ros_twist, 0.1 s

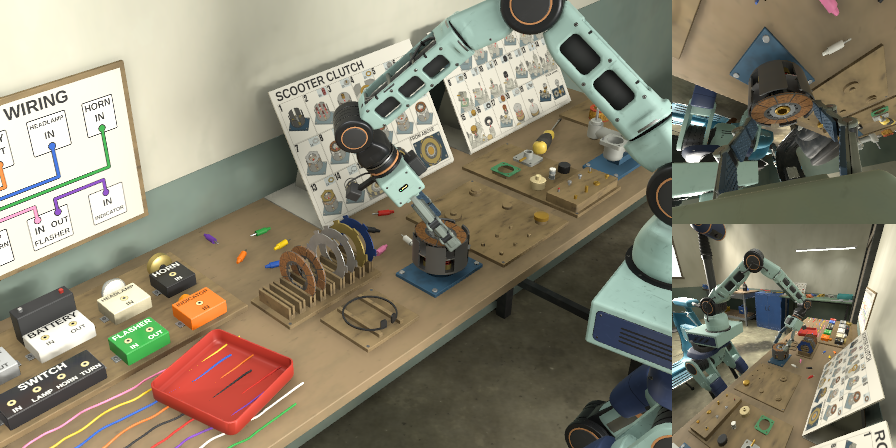R 439 26 922, -38 -45 -81, 77 -64 0, 96. Base. Camera -227 1211 1778, 52 -67 -53, -80 -60 -2

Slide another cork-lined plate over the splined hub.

twist: {linear: {x: -0.001, y: 0.001, z: -0.008}, angular: {x: -0.28, y: 0.24, z: -0.01}}
gripper: {position: 0.092}
cmd_vel: {linear: {x: 0.000, y: 0.000}, angular: {z: 0.00}}
